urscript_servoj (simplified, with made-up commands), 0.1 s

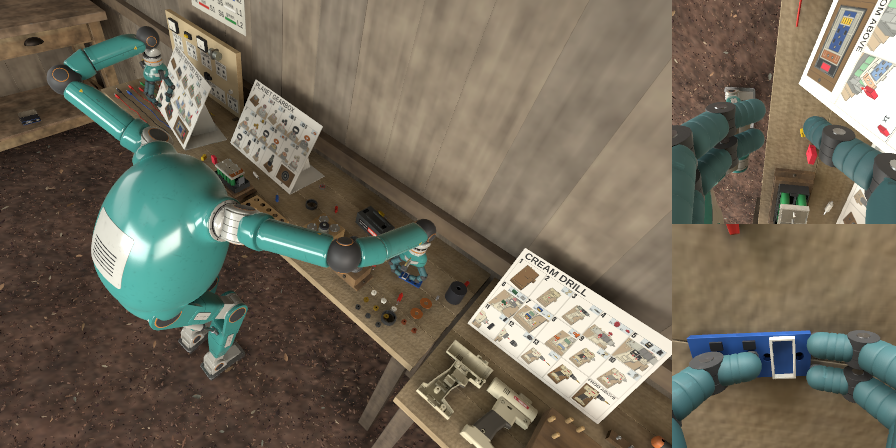R joints 86 102 -71 70 107 -80 -112, 474 -623 6, 0 0 -100, -19 98 0, 27, tips 0 -23 129, 12 22 131, -12 22 131. L joints 95 145 -48 117 -51 102 13, 262 467 235, -1 -1 -100, 100 6 -1, 26, tips 0 22 146, 12 -21 146, -12 -21 147. Torso joints 355. Base. Camera -348 -888 1075, 56 40 -73, 68 -73 11
right: servoj([1.5093, 1.7775, -1.2419, 1.2132, 1.8638, -1.3931, -1.9505])
right: rq_move(200)
right: set_thumb([0.000, -0.023, 0.129])
right: set_index([0.012, 0.022, 0.131])
right: set_middle([-0.012, 0.022, 0.131])
left: servoj([1.6586, 2.5240, -0.8307, 2.0399, -0.8817, 1.7854, 0.2283])
left: rq_move(203)
left: set_thumb([0.000, 0.022, 0.146])
left: set_index([0.012, -0.021, 0.146])
left: set_middle([-0.012, -0.021, 0.147])
set_torso([0.355])
set_base([0.000, 0.000, 0.0000])

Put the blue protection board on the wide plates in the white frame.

right: rq_move(210)
right: set_thumb([0.000, -0.020, 0.129])
right: set_index([0.012, 0.018, 0.131])
right: set_middle([-0.012, 0.018, 0.131])
left: rq_move(204)
left: set_index([0.012, -0.020, 0.146])
